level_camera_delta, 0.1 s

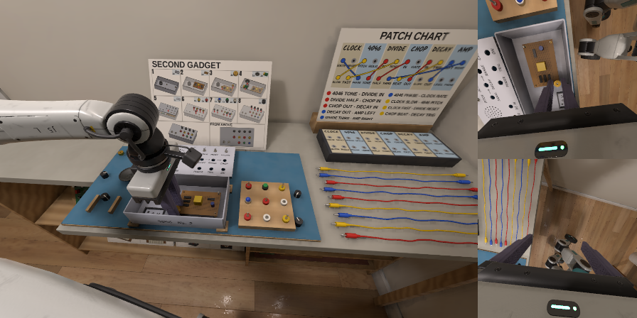R 437 204 22, 0 100 0, 3 0 -100, 128. L -160 412 245, 0 100 0, -9 0 -100, 21. Base. Camera 458, 0 70 71, 100 0 0

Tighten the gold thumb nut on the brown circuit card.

R500500500 L501501500500500500479 B500500500
